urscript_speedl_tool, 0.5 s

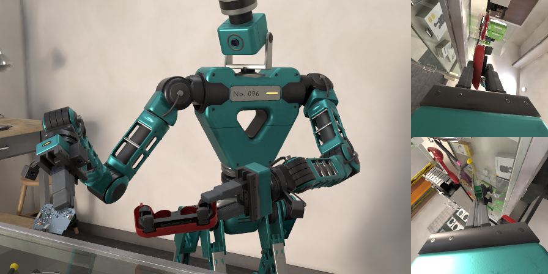R -245 242 729, 25 55 -79, 37 70 61, 1. L 12 259 764, -85 16 -50, -10 -98 -16, 30. Camera 331, 0 17 99, 100 -1 0

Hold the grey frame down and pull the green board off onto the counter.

speedl(in_tool([0.067, 0.046, 0.046, -0.06, 0.11, 0.07]), a=5) # right
rq_move(254) # right
speedl(in_tool([0.000, 0.000, 0.000, 0.00, 0.00, 0.00]), a=5) # left
rq_move(254) # left
